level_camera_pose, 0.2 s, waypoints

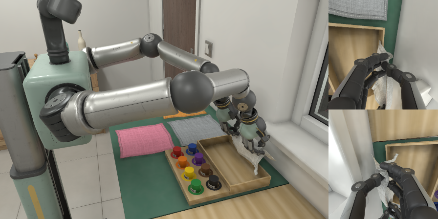R 344 576 781, 39 92 11, -88 40 -24, 0, tips 0 -3 142, 23 2 143, 0 14 148, -23 1 144. L 292 599 942, 40 91 11, 88 -41 24, 0, tips 0 5 142, 23 2 143, 0 -13 148, -23 1 143. Base. Camera 721, -1 46 89, 100 2 0
R586644445539592511412540476000t500500500i500500500m500500500r500500500 L573650486540591511588459524000t500500500i500500500m500500500r500500500 B500500500

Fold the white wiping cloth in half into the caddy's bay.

R588645445538592511412540476000t500507497i500499500m500486495r500499500 L574650486540591511588459524000t500491495m500515494r500501500
